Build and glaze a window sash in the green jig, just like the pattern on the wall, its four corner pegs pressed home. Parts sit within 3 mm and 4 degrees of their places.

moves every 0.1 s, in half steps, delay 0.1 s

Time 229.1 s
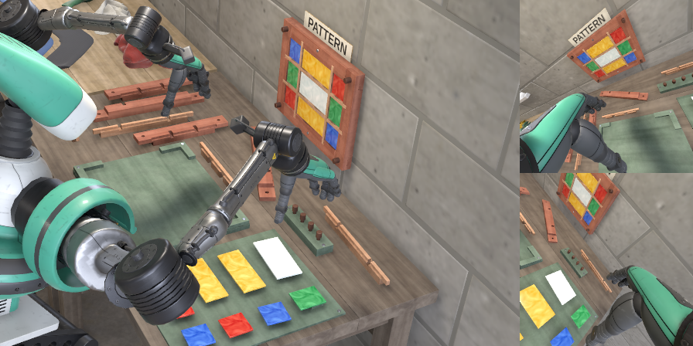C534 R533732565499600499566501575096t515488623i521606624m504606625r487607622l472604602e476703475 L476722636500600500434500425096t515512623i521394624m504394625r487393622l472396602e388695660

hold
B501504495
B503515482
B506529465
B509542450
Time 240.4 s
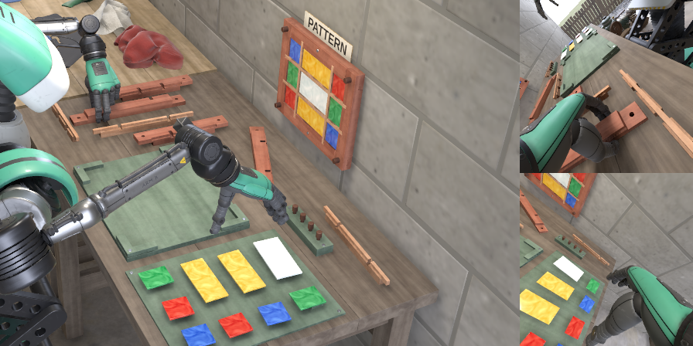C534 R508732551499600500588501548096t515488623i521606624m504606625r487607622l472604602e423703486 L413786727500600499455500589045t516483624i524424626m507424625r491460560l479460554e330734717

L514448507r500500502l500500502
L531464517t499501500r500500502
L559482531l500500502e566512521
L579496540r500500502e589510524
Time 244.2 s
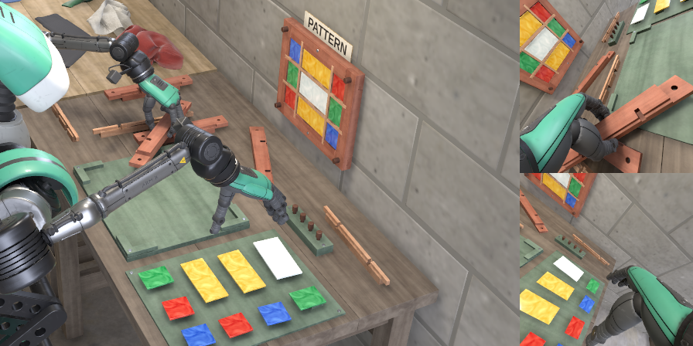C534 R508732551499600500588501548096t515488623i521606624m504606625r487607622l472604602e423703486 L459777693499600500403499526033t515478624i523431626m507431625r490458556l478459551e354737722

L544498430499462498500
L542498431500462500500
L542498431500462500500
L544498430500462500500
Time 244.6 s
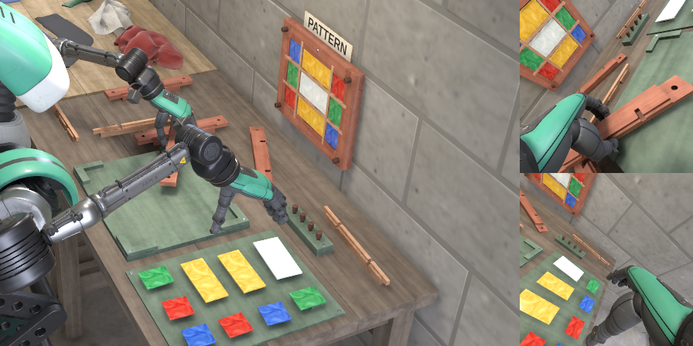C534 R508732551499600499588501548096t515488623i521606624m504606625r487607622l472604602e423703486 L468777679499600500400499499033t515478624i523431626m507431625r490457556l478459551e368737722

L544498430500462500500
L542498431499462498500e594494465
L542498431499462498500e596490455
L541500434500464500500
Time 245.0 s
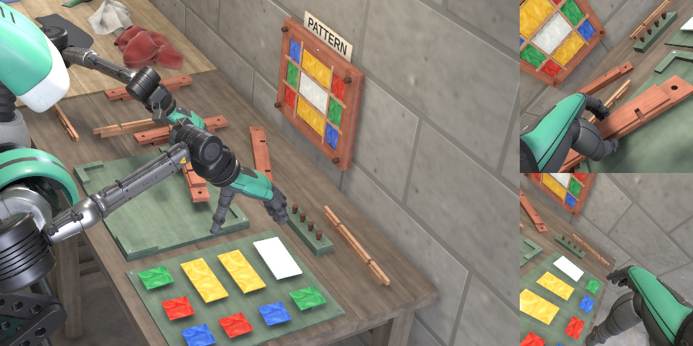C534 R508732551499600499588501548096t515488623i521606624m504606625r487607622l472604602e423703486 L477777664500600500404500471033t515478624i523431626m507431625r490457556l478459551e387737716

L534510443500470500500
L525518458500478500500
L512514477
hold
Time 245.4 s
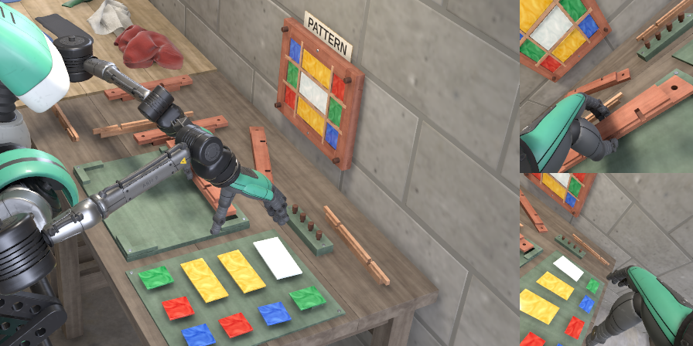C534 R508732551499600500588501548096t515488623i521606624m504606625r487607622l472604602e423703486 L484780653499600500412499453033t515478624i523431626m507431625r490457556l478459551e403737706

hold
hold
hold
L501500502499498498500
L502504504
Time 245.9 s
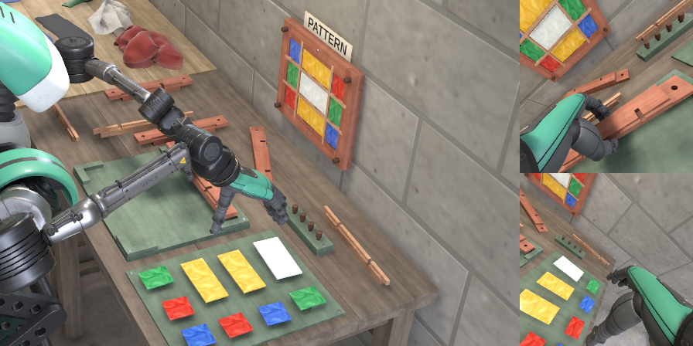C534 R508732551499600500588501548096t515488623i521606624m504606625r487607622l472604602e423703486 L484780653499600500412499453033t515478624i523431626m507431625r490457556l478459551e404738705

L501510502
L500514500
L500516500
L501516502
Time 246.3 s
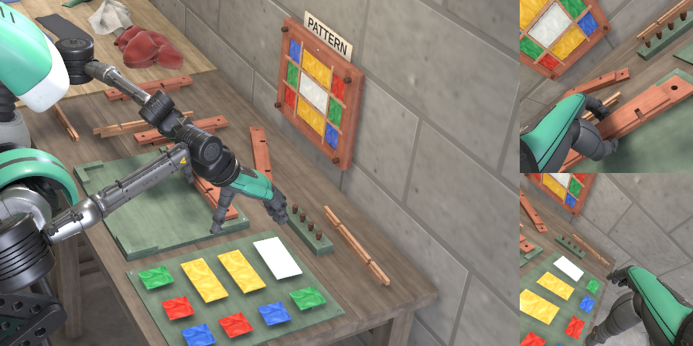C534 R508732551499600500588501548096t515488623i521606624m504606625r487607622l472604602e423703486 L484782653500600499412500452033t515478624i523431626m507431625r490457556l478459551e404739706

L501510502
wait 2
L500502500t501488498i500506499m499506498
Lt500499500i500500501m500501500
L500502500t500501500i500499500m500499500
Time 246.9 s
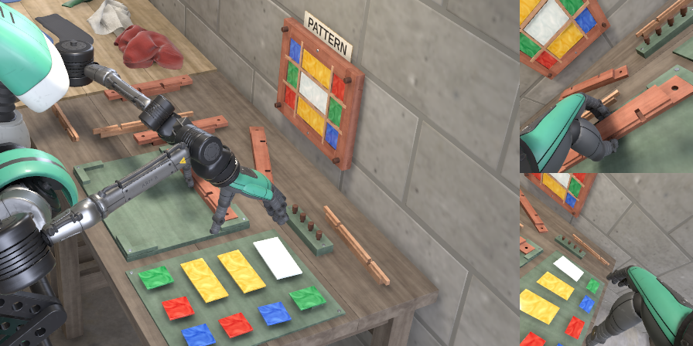C534 R508732551499600500588501548096t515488623i521606624m504606625r487607622l472604602e423703486 L484784653500600499412500452035t515480625i524430626m507430625r490457556l478459551e404740706

L500500500t500501500i500498500m500498500
L500480500t500501500i500498499m500498500
L501454502t500502500i500497500m500497500e503474501
L510430507503504501500t500508500i500491500m500492500r500501504l500501501e505462498
L521426517506508504500i500490500m500490500l501502505e508460494
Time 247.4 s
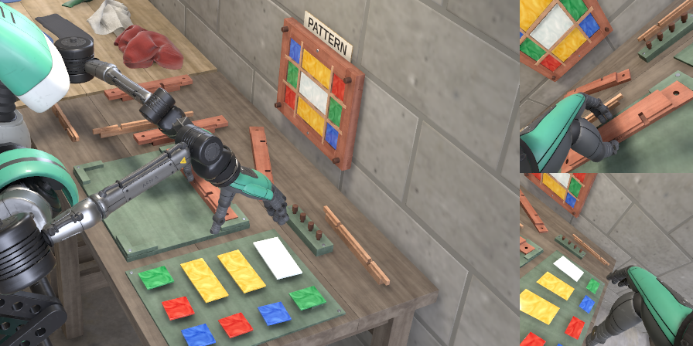C534 R508732551499600500588501548096t515488623i521606624m504606625r487607622l472604602e423703486 L484778654500600499412500452040t514482625i524427626m507427625r490457556l478459551e404738706

L543450533514514507500t501505500r500502507l500501504
L564482551519520509500l500501503
L575498561522524510500r499500503l500500502
L575500561524526509500r500500502
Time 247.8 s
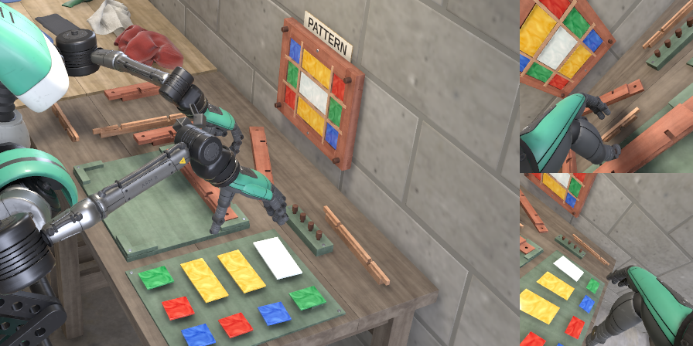C534 R508732551499600500588501548096t515488623i521606624m504606625r487607622l472604602e423703486 L495770662495599510407499463055t515488625i524418626m507418626r490459563l478460556e407732703

L574500559527526506500r500500502l501500502e525486473
L574502559526524504500e526488471
L572516560525524502500l500500502e525498472
L566530556525524502500r500501501l500500502
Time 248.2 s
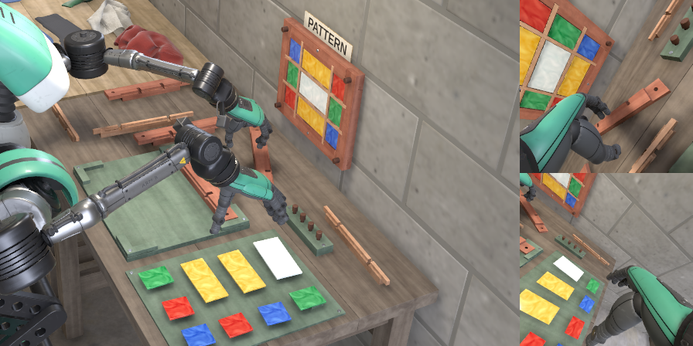C534 R508732551499600500588501548096t515488623i521606624m504606625r487607622l472604602e423703486 L511770676493595529402499480056t515488625i524418626m507418626r490459565l479461558e413729697

L550544544518518501500
L531548526511510500500
L514534511505506498500
hold
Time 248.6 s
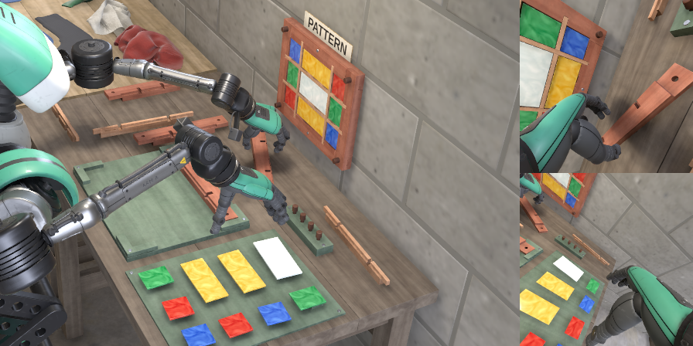C534 R508732551499600500588501548096t515488623i521606624m504606625r487607622l472604602e423703486 L520779684495592540400499491056t515488625i524418626m507418626r490460566l479461560e417732692

hold
hold
hold
hold
hold
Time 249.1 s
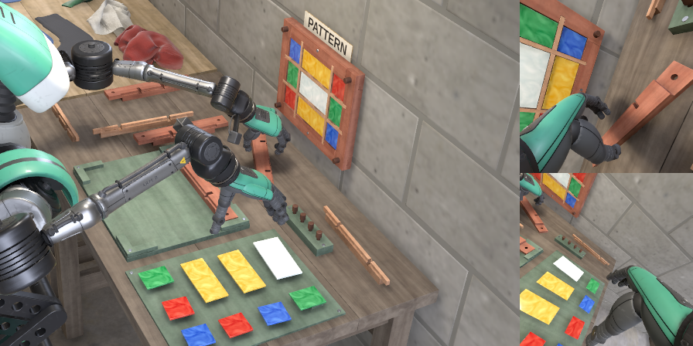C534 R508732551499600500588501548096t515488623i521606624m504606625r487607622l472604602e423703486 L520779684497591540400500492056t515488625i524418626m507418626r490460566l479461560e417733692

L498500501
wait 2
L499500498
hold
L500516500t500495500i500505500m500505500
L500546500
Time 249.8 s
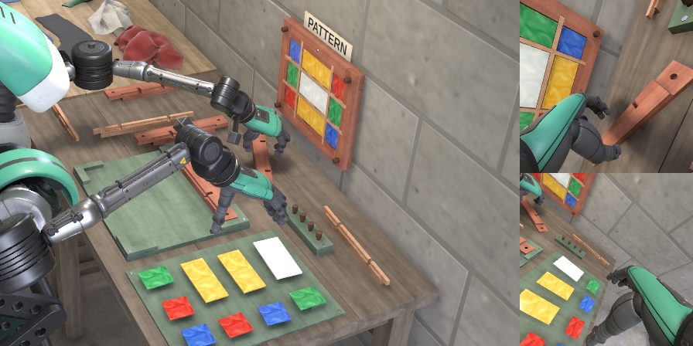C534 R508732551499600500588501548096t515488623i521606624m504606625r487607622l472604602e423703486 L520780684497591540400500492056t515488625i524418626m507418626r490460566l479461560e417733692

L500552500502498499500t500495500i500505500m500505500
L500528500t500496500i500505500m500506500
L500504500500500500500t500496500i500505500m500505500
Lt500496500i500505500m500506500
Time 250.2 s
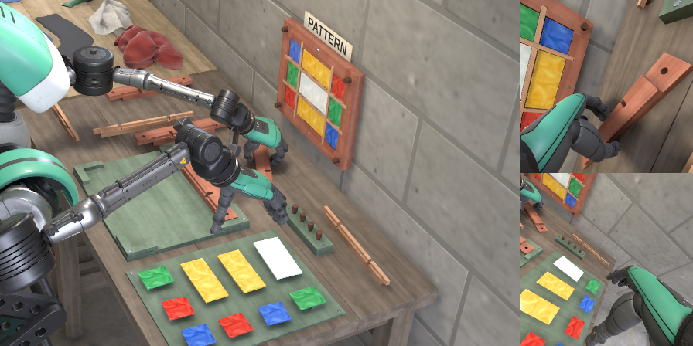C534 R508732551499600500588501548096t515488623i521606624m504606625r487607622l472604602e423703486 L520787684497591541400501491044t515483625i523424625m507424626r490460566l479461560e417737691

Lt500496500i500506500m500506500
Lt500495500i500506500m500506500
Lt499500500i501506500m500501500
Li501507499
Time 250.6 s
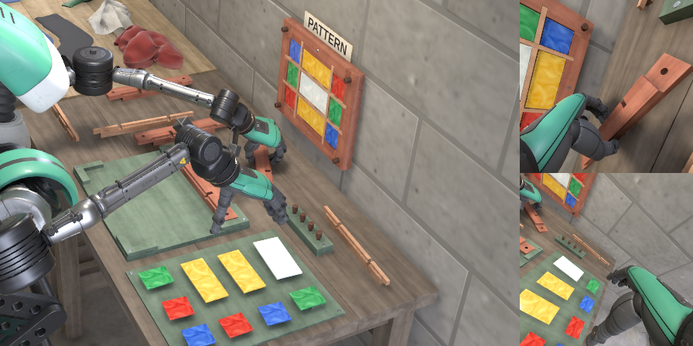C534 R508732551499600500588501548096t515488623i521606624m504606625r487607622l472604602e423703486 L520787684497591541400501491037t515480625i523427626m507430626r490460566l479461560e417737691

Li501507499
hold
L497496499t501492499i500503500m500504499
L495480498t501483496i499506498m499508497r500500498l500500498
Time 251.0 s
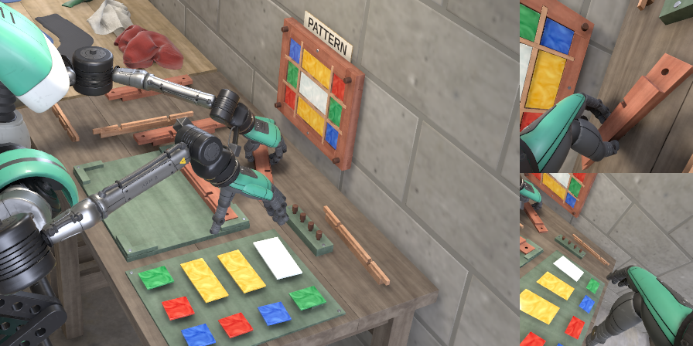C534 R508732551499600500588501548096t515488623i521606624m504606625r487607622l472604602e423703486 L521787684497591541400501491036t515482625i524431626m507430626r490460566l479461560e417737691

L482460488501498502500t502475494i498510497m499511496r500500497l501500497
L463444475500494500500t502477494r500500497e485466520
L440450459500492500500t501481496i499510498m500510497r500500497l501499497e479468527
L425468450500490500500t501479494i499511497m500511496r500500497e477478528
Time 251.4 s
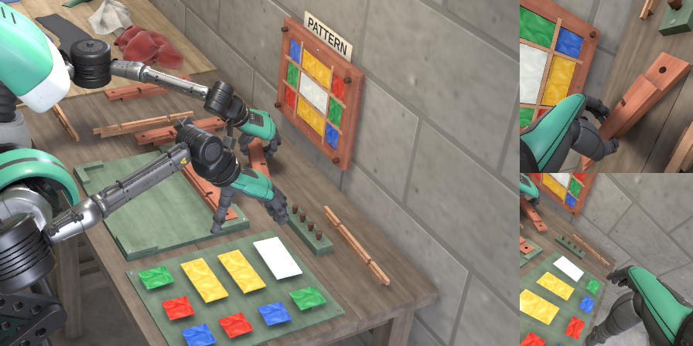C534 R508732551499600500588501548096t515488623i521606624m504606625r487607622l472604602e423703486 L515779680496591541401501489033t515479624i523431625m506431625r490460563l479461557e416733694

L416486443501488502500t501477494i499512497m500512496r500500497l500500498e479488522
L413494442501486502500r500500497l500500498e483492516
L415496441499486503500l500500498e488496512
L414498439499486503500r500499497l500499498e492498508
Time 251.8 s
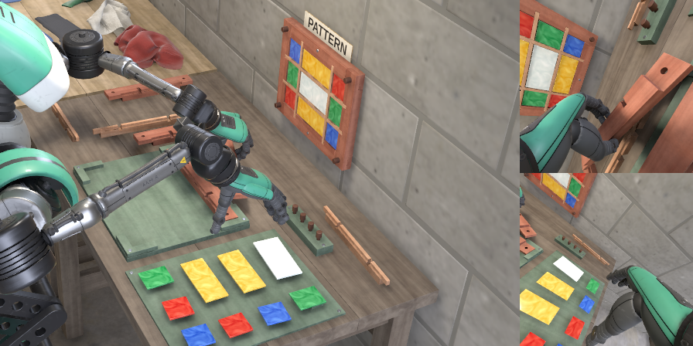C534 R508732551499600500588501548096t515488623i521606624m504606625r487607622l472604602e423703486 L497776668493591541402501481033t515479624i524431625m507431625r490460559l479460554e411730699

L413498442499486503500e497498503
L412498440501486502500e503498497
L414500439501486502500r499499499l500499499e508500492
L414498439501488502500e511486486
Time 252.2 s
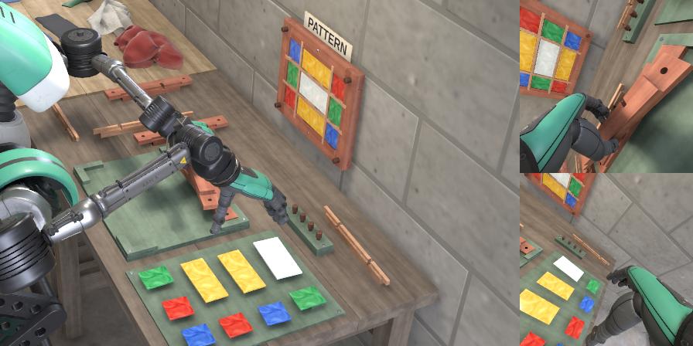C534 R508732551499600500588501548096t515488623i521606624m504606625r487607622l472604602e423703486 L479776656489591540404501471033t515479624i524431625m507431625r490459557l479459552e410730700

L414498439499488503500e512460484
L414498439499486503500r500498499l500500499e517438473
L414498439501486502500e520428461
L414498439501488502500e518424453
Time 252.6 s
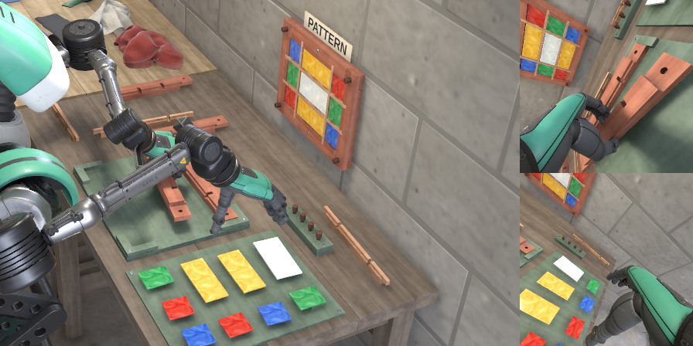C534 R508732551499600500588501548096t515488623i521606624m504606625r487607622l472604602e423703486 L461776644485591538407500463033t515479624i524431625m507431625r490458556l478458551e412723697

L414498439499488503500e517426444
Re500500500 L415500441499486503500e515424434
L428508451501488502500e513436431
L450522465501492502500e510454443
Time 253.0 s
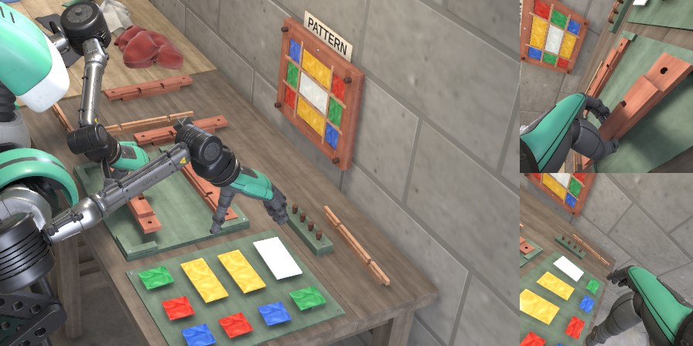C534 R508732551499600499588501548096t515488623i521606624m504606625r487607622l472604602e423703486 L443776632482591537411500455033t515479624i524431625m507431625r490457556l478458551e416707685

L471522480e506476464
L488512492e502490486
L497502497498498501500
L500498500
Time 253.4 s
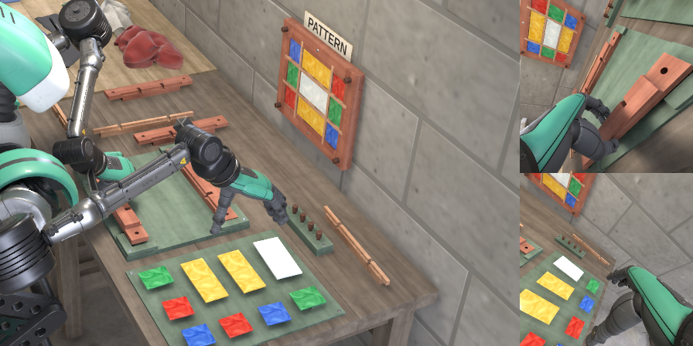C534 R508732551499600500588501548096t515488623i521606624m504606625r487607622l472604602e423703486 L438780629481591537412500453033t515479624i524431625m507431625r490457556l478458551e417701677

hold
L500500500
L502502499
L502506499
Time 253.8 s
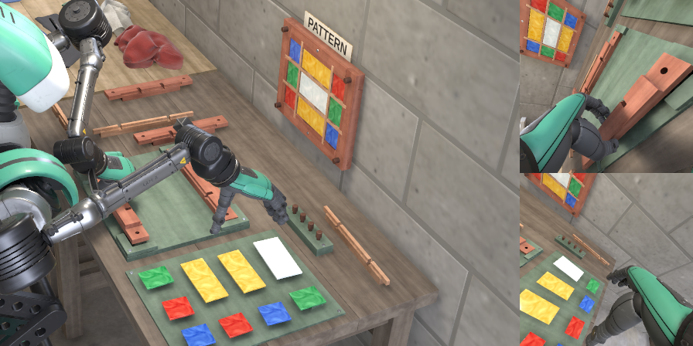C534 R508732551499600500588501548096t515488623i521606624m504606625r487607622l472604602e423703486 L438780628480591536412500452033t515479624i524431625m507431625r490457556l478458551e417701677

L500510500
L500514500
L497516499
L497510499
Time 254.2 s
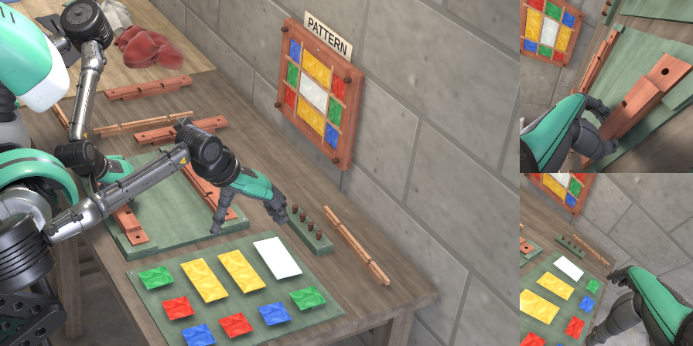C534 R508732551499600500588501548096t515488623i521606624m504606625r487607622l472604602e423703486 L438783628480591536412500452033t515479624i524431625m507431625r490457556l478458551e418702677

L497504499
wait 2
L500502500t501488498i499506499m500506498
L500504500t500499500i500501500m500501500
Lt500501500i500499500m500499500
L498500501t500501500i500498500m500498500
L498478501t500501500i500497500m500498500
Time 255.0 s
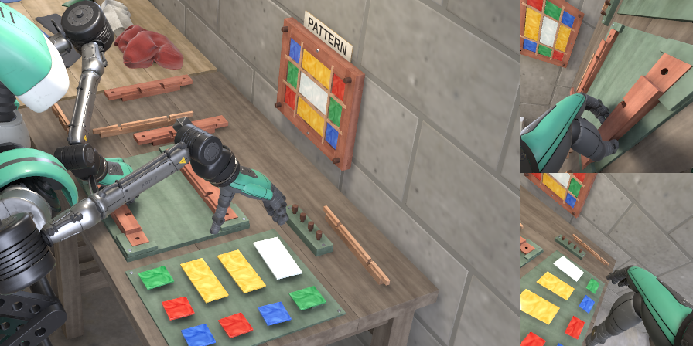C534 R508732551499600500588501548096t515488623i521606624m504606625r487607622l472604602e423703486 L438784628481591536412500452035t515480625i523431625m507430626r490457556l478458551e419703676

L502454504500502500500t500502500i500497500m500497500e477466508
L516448526497514499500t500508500i500491500m500491500r500501504l500501503e456458535
L533460551495526498500t500508500i500490500m500490500
L543478568492532497500t500505500r500502507l501502506
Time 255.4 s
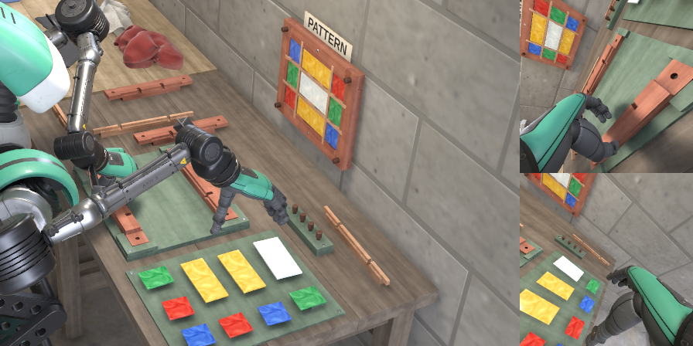C534 R508732550499600500588501548096t515488623i521606624m504606625r487607622l472604602e423703486 L439777630482591536410500456043t515483625i524426625m507426626r490457557l478459551e414698680

L547492576491536495500l501501504
L545498576489538496500r500499503l500500503
L541498574490538498500r500500502l500500502e409526586
L537498573490538498500r500500502e406532574
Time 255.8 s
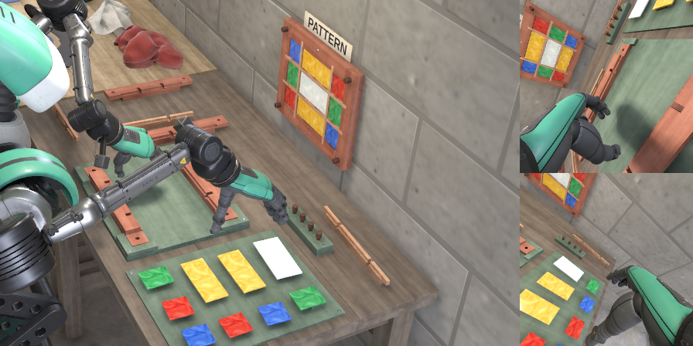C534 R508732551499600500588501548096t515488623i521606624m504606625r487607622l472604602e423703486 L449774645493594533402500480055t515488625i523418625m507418626r490459563l478460557e398700700

L537498573490536498500e406536565
L535500574489536500500r500501501l501500501e412542554
L532500573489538500500r500501501e419538540
L530498572489538500500e427538532
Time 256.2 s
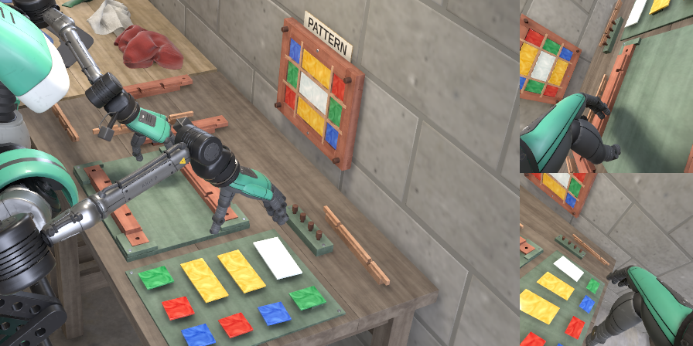C534 R508732551499600500588501548096t515488623i521606624m504606625r487607622l472604602e423703486 L458774660501596527400499507055t515488625i523418625m507418626r490459565l478460558e380707714

L527498571490538502500e444536522
L523500571490538502500l500501501e453530517
L520498570492536501500e469524509
L518498571493536503500
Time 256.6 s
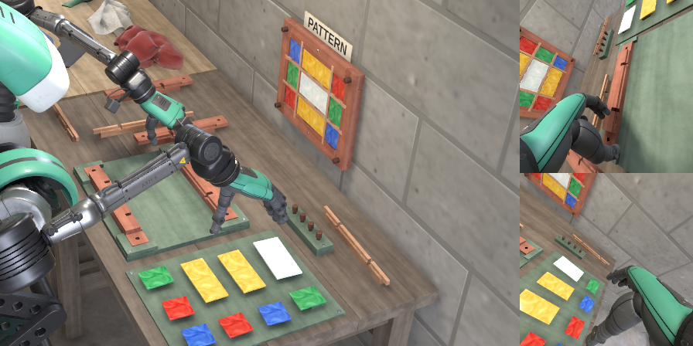C534 R508732551499600500588501548096t515488623i521606624m504606625r487607622l472604602e423703486 L464774675505598518406499534055t515488625i523418625m507418626r490460566l479461559e367714719

L517500569491538504500
L515500568491538504500
L512500567492538506500
L507498565492538508500
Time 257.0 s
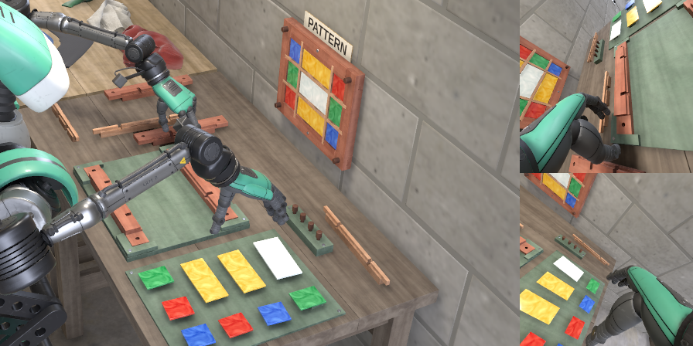C534 R508732551499600500588501548096t515488623i521606624m504606625r487607622l472604602e423703486 L468774689506599510418500558055t515488625i523418625m507418626r490460566l479461560e365719721

L506500563494538507500
L503504562494538507500
L501510561494538507500
L498524551494532507500
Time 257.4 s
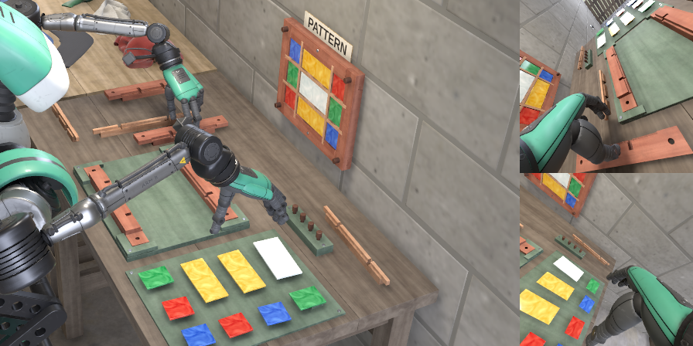C534 R508732551499600500588501548096t515488623i521606624m504606625r487607622l472604602e423703486 L469774703503600503437499578055t515488625i523418625m507418626r490460566l479461560e371724720

L498536540496524506500
L499528522499514503500e519506494
L499510507
hold
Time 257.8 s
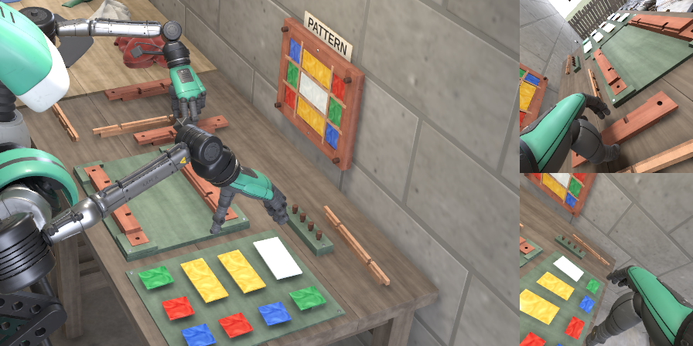C534 R508732551499600500588501548096t515488623i521606624m504606625r487607622l472604602e423703486 L469780711500600499452500588055t515488625i523418625m507418626r490460566l479461560e379727719

hold
L500528500t500497500i500503500m499503500
L500552500501500502500t500495500i500505500m499506500
L498542501
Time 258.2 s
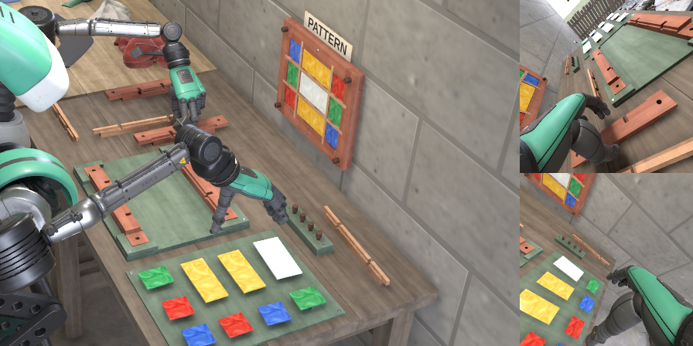C534 R508732551499600500588501548096t515488623i521606624m504606625r487607622l472604602e423703486 L469782711500600500453500588055t515488625i523419625m507418626r490460566l479461560e379727719

Lt500496500i500505500m500506500
Lt500496500i500505500m500506500
Lt500496500i500505500m500506500
L500500500t500496500i500505500m500506500
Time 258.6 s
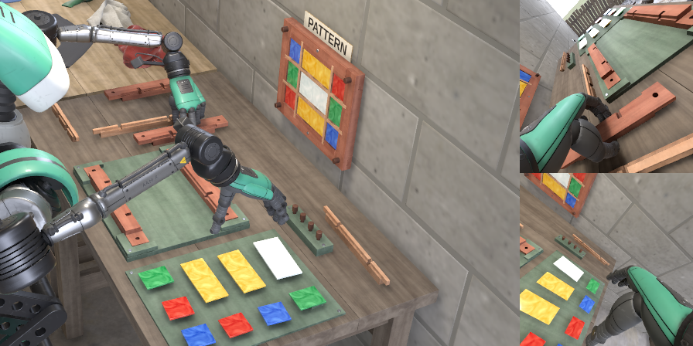C534 R508732551499600500588501548096t515488623i521606624m504606625r487607622l472604602e423703486 L469787711499600500453499588042t515483625i523425625m506426626r490460566l479461560e379729719

Lt500495500i500505500m500503500
Lt500498500i500505500m500500499
Lt500496499i500501500m500503499
Lt501488498i499504499m500508498r500500498l500499498
L500498500t502480495i499508498m500511497r500500497l501500497
